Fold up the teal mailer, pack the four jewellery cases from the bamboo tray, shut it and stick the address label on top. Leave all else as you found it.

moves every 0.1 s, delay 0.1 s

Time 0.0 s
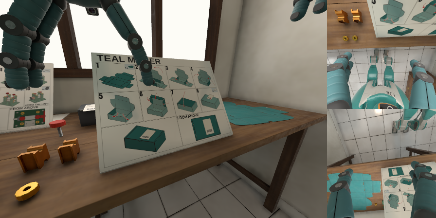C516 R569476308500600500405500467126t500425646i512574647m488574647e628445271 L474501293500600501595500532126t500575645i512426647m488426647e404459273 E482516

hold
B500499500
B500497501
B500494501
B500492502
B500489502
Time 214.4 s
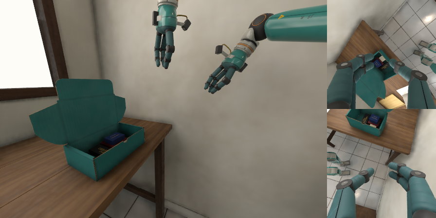C514 R548508363446583513505487599032t500475645i512524647m488524647e598480286 L497485356492597523534524409034t500526645i512475646m488475647e464447280 E496514

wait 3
B501498504
B503494512
B506489524
B509483535
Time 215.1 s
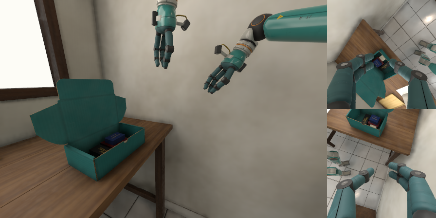C514 R548507363446583513505487599032t500475645i512524647m488524647e598480287 L497485356492597523534524409034t500526645i512475646m488475647e465447281 E496514

B512478545
B515474553
B517472561
B519469568
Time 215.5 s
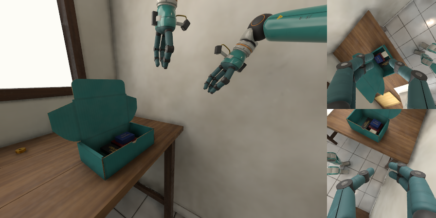C514 R548507363446583513505487599032t500475645i512524647m488524647e598480287 L497485356492597523534524409034t500526645i512475646m488475647e464447281 E496514

B520467571
B521465574
B521465576
B521466575
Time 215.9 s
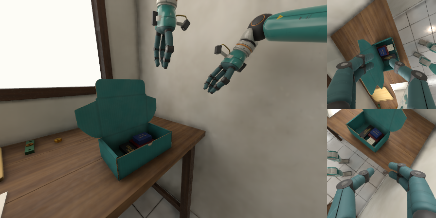C514 R548507363446583513505487599032t500475645i512524647m488524647e598480287 L497485356492597523534524409034t500526645i512475646m488475647e464447281 E496514

B520467572
B519469567
B517471562
B515475555
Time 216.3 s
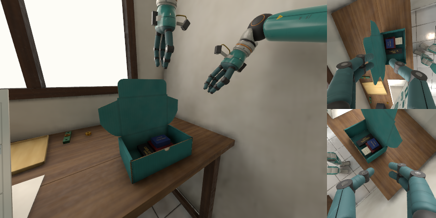C514 R548508363446583513505487599032t500475645i512524647m488524647e598480287 L497485356492597523534524409034t500526645i512475646m488475647e464447280 E496514

B512479546
B509483536
B507487526
B504493515
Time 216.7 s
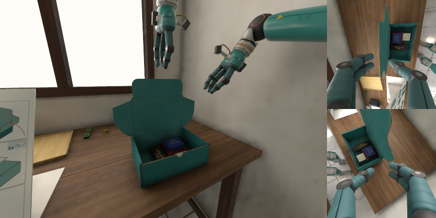C514 R548508363446583513505488599032t500475645i512524647m488524647e598480287 L497485356492597523534524409034t500526645i512475646m488475647e464447280 E496514

hold
hold
hold
hold
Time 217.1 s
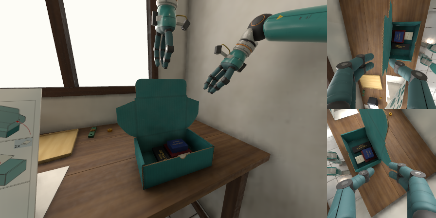C514 R548508363446583513505487599032t500475645i512524647m488524647e598480287 L497485356492597523534524409034t500526645i512475646m488475647e464447280 E496514

hold
hold
hold
hold
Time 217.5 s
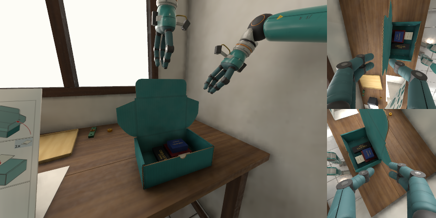C514 R548508363446583513505487599032t500475645i512524647m488524647e598480287 L497485356492597523534524409034t500526645i512475646m488475647e464447280 E496514

hold
hold
L496512505500499500500
L493524508m500501500
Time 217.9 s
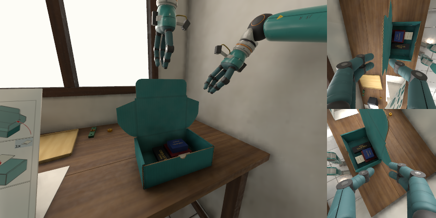C514 R548507363446583513505487599032t500475645i512524647m488524647e598480287 L497486356492597523534524409034t500526645i512475646m488475647e464447280 E496514

L495530506499499500500t500497499i500503499m500503499
L498530502t500497500i500503500m500504500
L500531500t500496500i500504500m500505500
L500530500t500497501i500504501
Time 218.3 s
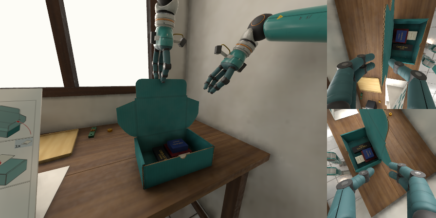C514 R548508363446583513505487599032t500475645i512524647m488524647e598480287 L495499358492597522535524409029t500524645i512477646m488478646e460452283 E496514

L500528500t500496500i500504500m500505500
L500523500t500496500i500505500
L500513499t500498500i500502500m500501500
Lt500494499i500505499m500504499
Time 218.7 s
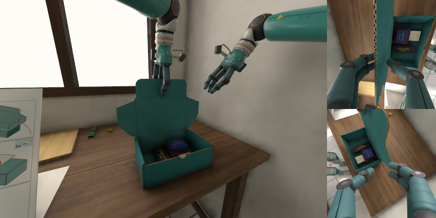C514 R548508363446583513505487599032t500475645i512524647m488524647e598480287 L495510358492597522535524409020t500519645i512482646m488483647e456458285 E496514

Lt500499500i500501500m500501500
Lt500495499i500504499m500505499
Lt500496501i500504501m500504501
hold
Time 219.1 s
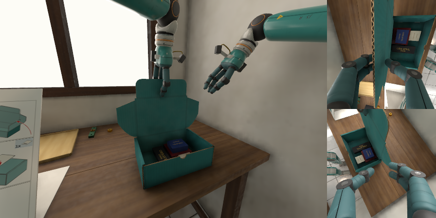C514 R548507363446583513505487599032t500475645i512524647m488524647e598480287 L495510358492597522535524409013t500515645i512485646m488486646e455458285 E496514

Lt500497501i500504501m500504501
Lt500495500i500506500m500506500
Lt500494500i500506500m500506500
Lt500494499i500506499m500506499
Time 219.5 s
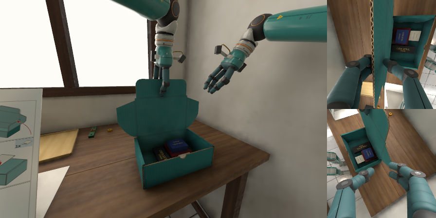C514 R548508363446583513505487599032t500475645i512524647m488524647e598480287 L495510358492597522535524409003t500511646i512490647m488491647e455458285 E496514

Lt500497499i500503499m500503499
Lt500493496i500506497m500506497
Lt500488493i500509495m500510495
Lt500487493i500509495
Lt500487494i500510496m500510495
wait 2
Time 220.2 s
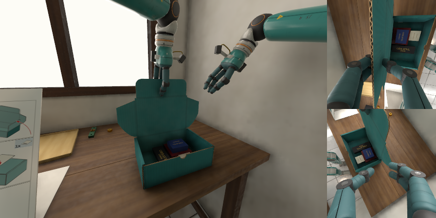C514 R548507363446583513505487599032t500475645i512524647m488524647e598480287 L495510358492597522535524409000t500508645i512493647m488493647e455458285 E496514

hold
hold
L500499500
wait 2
L500500500504500502500
L500503499511500505500
L500505497516500506500
L501506496517500506500
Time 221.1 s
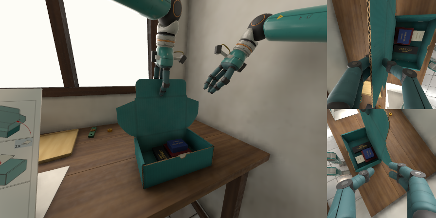C514 R548507363446583513505487599032t500475645i512524647m488524647e598480287 L495510358488595529534532411000t500508645i512493647m488493647e451457285 E496514

L500506496517500506500
L500506497516500507500
L500506497516499507500t500489495i500512494m500513494
L500506497516499507500
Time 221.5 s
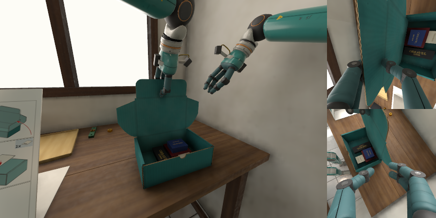C514 R548508363446583513505487599032t500475645i512524647m488524647e598480287 L496510357480583553530556423000t500507644i512491647m488491647e446452285 E496514

L500506497517500507500
L500506497517500507500
L499507497517500507500
L499507497517500507500
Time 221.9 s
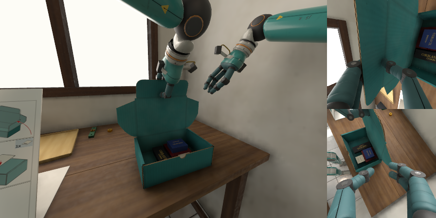C514 R548508363446583513505487599032t500475645i512524647m488524647e598480287 L496511356473565571523576439000t500507644i512491647m488491647e447451285 E496514

L499508497517499507500t500491496i500513494
L499508498517499507500
L499508499518500507500
L499509499518500507500
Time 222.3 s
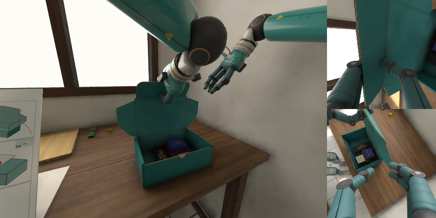C514 R548508363446583513505487599032t500475645i512524647m488524647e598480287 L497512355467542585515591461000t500507644i512491647m488491647e453452285 E496514

L499509500517500507500
L499509500517500506500
L498510500517500506500
L498510501517499507500
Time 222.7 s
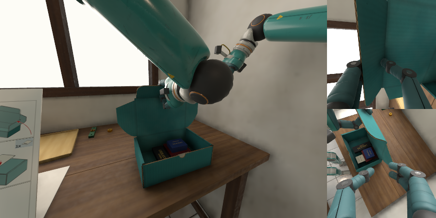C514 R548508363446583513505487599032t500475645i512524647m488524647e598480287 L497513354465516592506599485000t500506644i512491647m488491647e460458284 E496514

L498510501517499507500
L498510501517500507500
L498510502517500507500
L498510503517500506500t500493497i500515493m500516493
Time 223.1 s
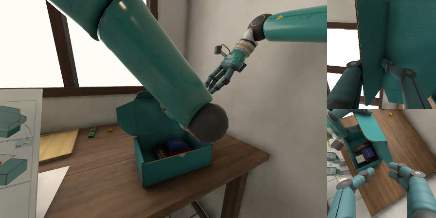C514 R548508363446583513505487599032t500475645i512524647m488524647e598480287 L496515355464488593496599511000t500506644i512490647m488491647e468468283 E496514

L498509503513500505500
hold
hold
hold
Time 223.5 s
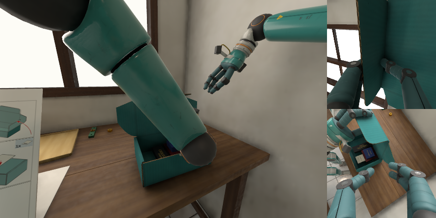C514 R548508363446583513505487599032t500475645i512524647m488524647e598480287 L496516356466469589489595529000t500506644i512490647m488491647e472478282 E496514

hold
L500502497496499499500t500496499i500508497m500508497e502492500
L501500495492499497500t500501500i500501500m500501500e503480499
L501498494490499496500t500501500i500499500m500499500e500476499
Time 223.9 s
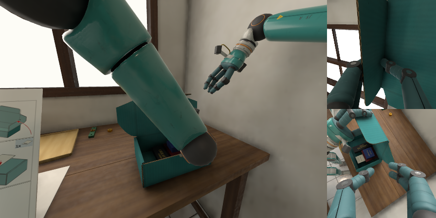C514 R548507363446583513505487599032t500475645i512524647m488524647e598480287 L496516355466471589489596527000t500506644i512490647m488490647e472476282 E496514

L500496494489499496500m500501500e499475499
L500495495487499495500t500501500i500499499m500500499e494472500
L500494496484499494500i500501499
L501493498482500493500t500510500i500492499m500491499
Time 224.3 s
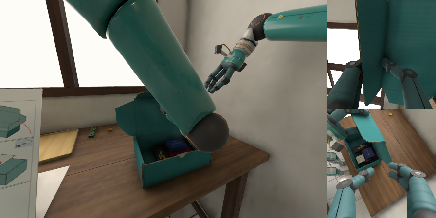C514 R548507363446583513505487599032t500475645i512524647m488524647e598480287 L497514353464489593496599511002t500508644i512488647m488489648e472465282 E496514

L501492499482500493500t500507500i500495499m500495499
L500491499482500493500t500516500i500488499m500488499
L501491498482500493500t500510501i500492500m500492500
L501489497482500493500i500495500m500494500
